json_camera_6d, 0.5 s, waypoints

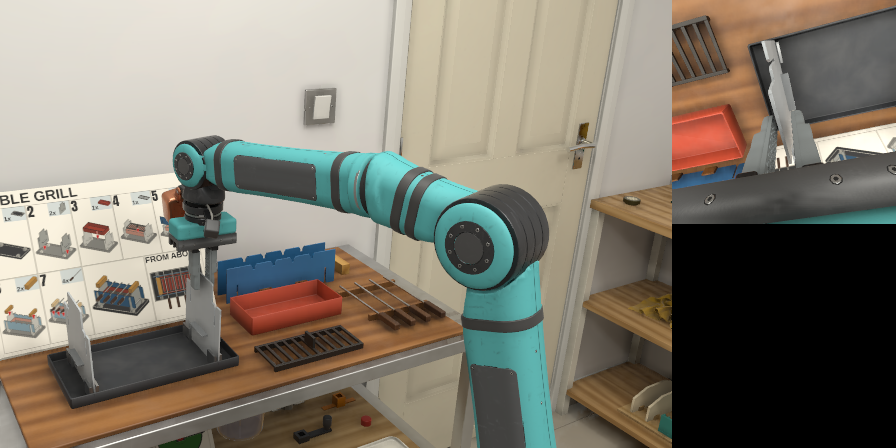R -242 103 1383, -7 94 34, -84 13 -52, 17. Camera 742, 6 -94 -35
{"arm": {"position": [-0.242, 0.103, 1.383], "rotation": [0.536, 0.321, -0.781, -0.842, 0.129, -0.524], "gripper": 0.017}}

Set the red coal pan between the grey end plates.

{"arm": {"position": [-0.226, 0.046, 1.379], "rotation": [0.262, 0.401, -0.878, -0.962, 0.034, -0.272], "gripper": 0.017}}
